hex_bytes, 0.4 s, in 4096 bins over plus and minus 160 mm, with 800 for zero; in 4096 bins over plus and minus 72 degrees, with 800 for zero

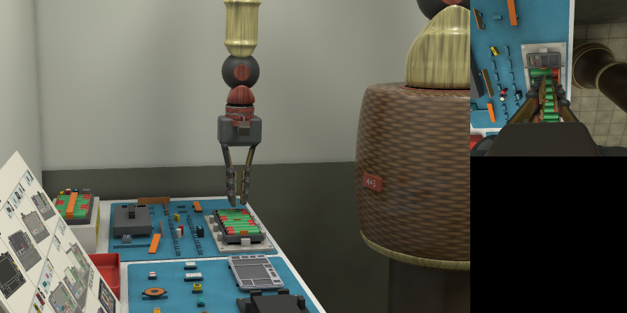R 7 373 1510, -2 100 1, 99 2 16, 12. Base. Camera 1270, 0 18 98, 100 0 0

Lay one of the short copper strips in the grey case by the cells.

8907607F08027F77FEE8B800800800
